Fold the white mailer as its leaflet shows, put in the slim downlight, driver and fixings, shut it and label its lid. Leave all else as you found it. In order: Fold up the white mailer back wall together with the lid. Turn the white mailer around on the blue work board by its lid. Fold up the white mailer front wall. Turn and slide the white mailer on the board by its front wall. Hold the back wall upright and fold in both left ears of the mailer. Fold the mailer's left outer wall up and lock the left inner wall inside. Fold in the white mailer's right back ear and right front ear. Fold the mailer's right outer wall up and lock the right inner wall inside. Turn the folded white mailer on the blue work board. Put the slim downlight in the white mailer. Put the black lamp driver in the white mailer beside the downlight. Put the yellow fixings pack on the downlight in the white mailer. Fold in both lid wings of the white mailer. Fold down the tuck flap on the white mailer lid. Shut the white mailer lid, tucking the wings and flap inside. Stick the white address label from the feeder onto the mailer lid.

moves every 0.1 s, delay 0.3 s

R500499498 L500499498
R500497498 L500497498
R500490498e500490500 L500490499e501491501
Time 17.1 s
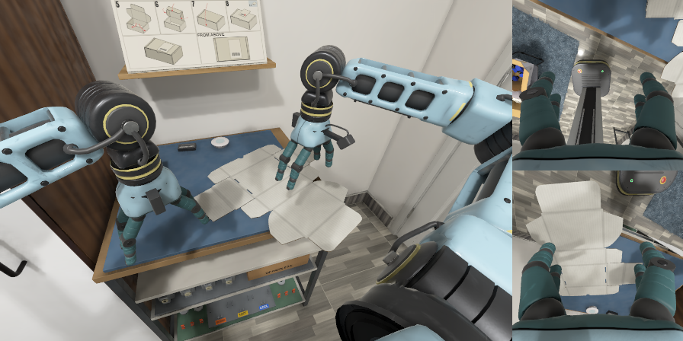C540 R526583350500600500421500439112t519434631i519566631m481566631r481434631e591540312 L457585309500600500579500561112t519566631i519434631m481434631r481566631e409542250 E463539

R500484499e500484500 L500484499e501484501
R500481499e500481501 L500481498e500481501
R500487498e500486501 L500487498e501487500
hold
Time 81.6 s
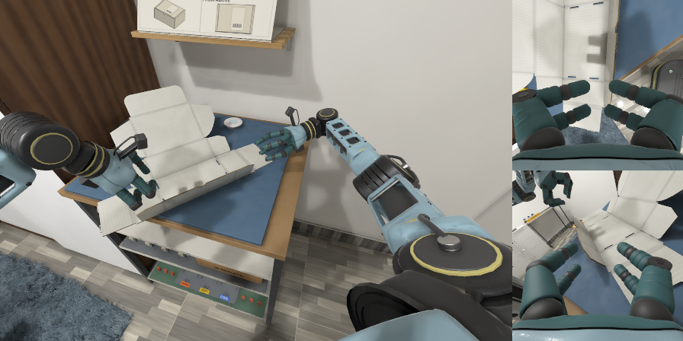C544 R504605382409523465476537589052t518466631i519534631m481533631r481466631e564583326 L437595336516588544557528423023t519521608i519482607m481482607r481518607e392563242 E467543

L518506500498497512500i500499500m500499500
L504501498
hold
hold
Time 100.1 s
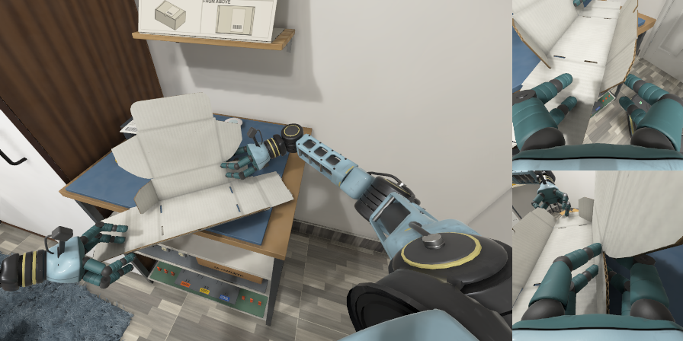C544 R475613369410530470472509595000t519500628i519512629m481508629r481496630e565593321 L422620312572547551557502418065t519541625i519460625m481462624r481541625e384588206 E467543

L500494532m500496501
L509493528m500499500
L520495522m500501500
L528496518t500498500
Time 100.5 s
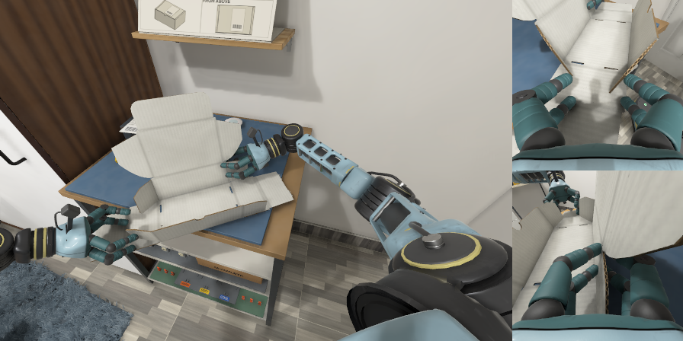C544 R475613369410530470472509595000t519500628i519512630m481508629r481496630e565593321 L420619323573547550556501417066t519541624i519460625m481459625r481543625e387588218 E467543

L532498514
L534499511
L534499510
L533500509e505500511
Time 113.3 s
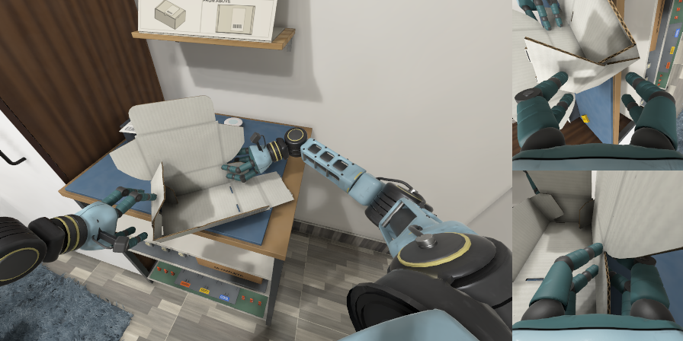C544 R476613367407529476472489595000t519502628i519514630m481508629r481496630e571594317 L432605321528564571476576440078t518546631i519452630m481454631r481546631e383582214 E467543

L509499492498480500500i500504500
L509499498498478501500i500505500
L510500500499477501500
L511500501499477501500i500504500e517508535
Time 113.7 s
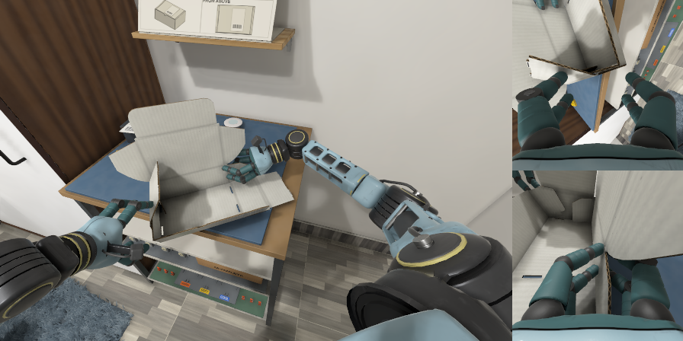C544 R476613366407530478472483594000t519503627i519515629m481508629r481496629e572595316 L434604314510567574492574434078t518546631i519451631m481454631r481546631e384584214 E467543

L508500504499481500500i500504501
L504499508499486500500
L499499512
L497499515i500500501
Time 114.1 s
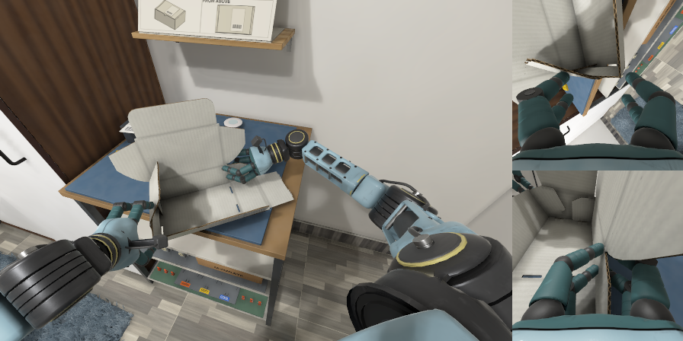C544 R476613366407530478472482594000t519503627i519515629m481508629r481496630e572595316 L437604313490568573510573433075t518546631i519454631m481454631r481546631e389588224 E467543

L495499516i500499500
L494499517500499501500i500498500
L495499513
Li500497500
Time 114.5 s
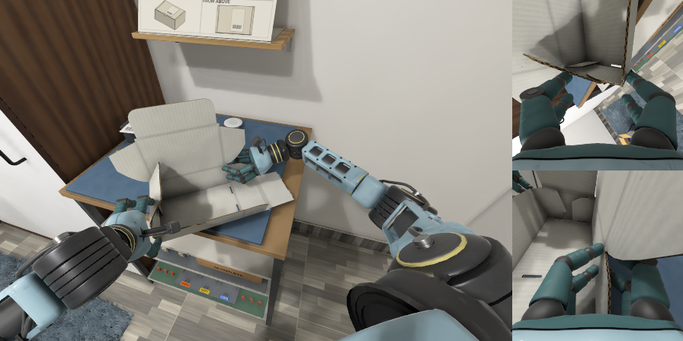C544 R476613366407530478472482594000t519503627i519515629m481508629r481496630e572595316 L437604316481569570518573434072t518546631i519458632m481454631r481546631e392588230 E467543

L499500504t500499500
Lt500498500i500497499
Rt499519487m500465471r500536468
Li500499499m500501500r500499500
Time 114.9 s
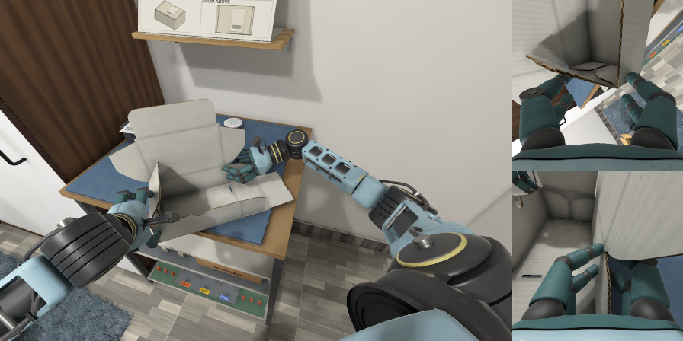C544 R476613366407530478472482594000t519502627i519515629m481508629r481496630e572595316 L435603321480569570518573434074t518547631i519457632m481454631r481546631e393588233 E467543

L501501502500505500500t500499500i500505491m500505495r500495494
L503502504499512500500i500506491
R500506499 L505503505499519500500i500506491m500506491r500494491
L506503505499522500500t500492500i500510501m500509499r500491500
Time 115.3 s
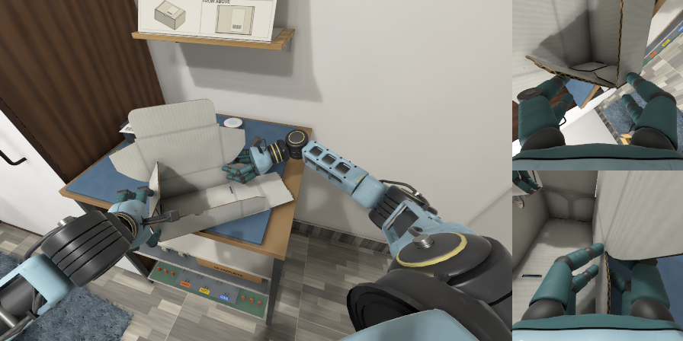C544 R476613366407530478472482594000t519502627i519514629m481508629r481496629e572595316 L435603321480569570518573434075t518546631i519455631m481454631r481546631e393588233 E467543

L507504505499523500500i500508504m500507503r500493503
L507504505498523500500t500491499i500508500m500506500r500494500
L507505506498522500500
L507505505497521500500i500505497
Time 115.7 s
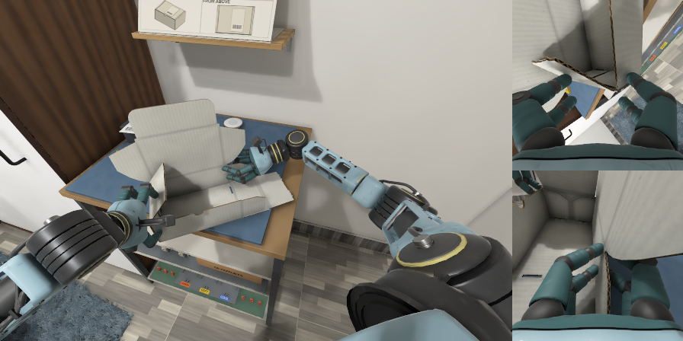C544 R476613366407530478472482594000t519502627i519514629m481508629r481496629e572595316 L437604322494570572506572431070t518546631i519460623m481462625r481538624e391587229 E467543

L506505505497517500500
L505505505497511500500m500500499r500500499
L504505505497504501500i500502499
L504505505496499501500
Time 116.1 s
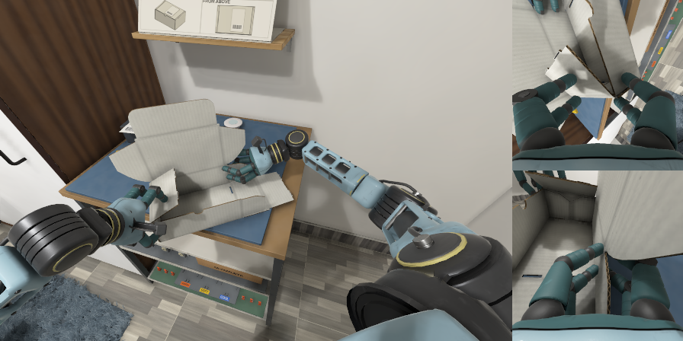C544 R476613366407530478472482594000t519502627i519514629m481508629r481496629e572595316 L440606324513572569487570430057t518539630i519466623m481468625r481532625e388585227 E467543

Rt499518488m500464470 L503504505496497502500
L503505506496496501500
L503505505498496501500t500498500
R500506499 Li500499501
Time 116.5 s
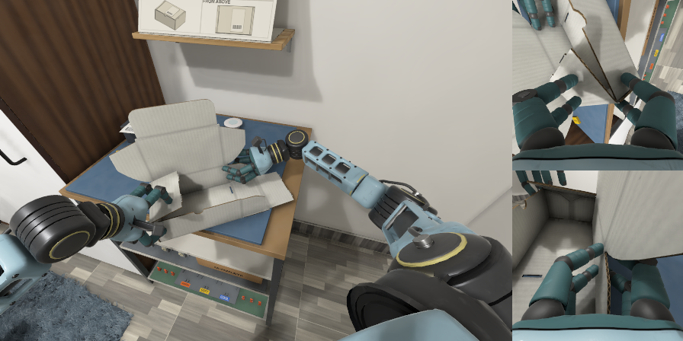C544 R476613366407530478472482594000t519502627i519514629m481508629r481496629e572595317 L441607325519574564480567428055t518539629i519468622m481468624r481532624e389584229 E467543

hold
L502504504500499500500
hold
hold
